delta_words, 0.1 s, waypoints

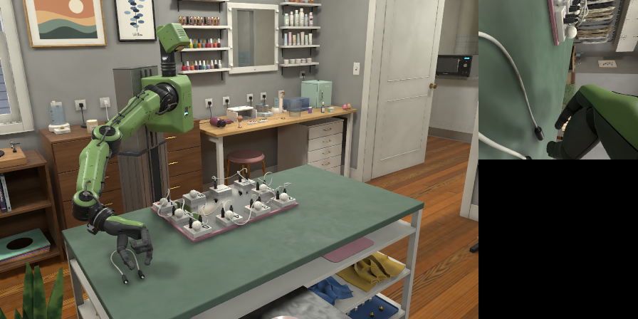R -269 537 863, 34 60 -72, 93 -7 37, 11, tips 15 28 124, 15 66 125, 7 43 74, -10 40 66. Base. Camera 1415, -1 29 96, 100 2 0

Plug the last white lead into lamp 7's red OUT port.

R left 3 down 28 tipnear 2 cw 3 close 1t501499500i500500500m500500500r500500499 B501500500
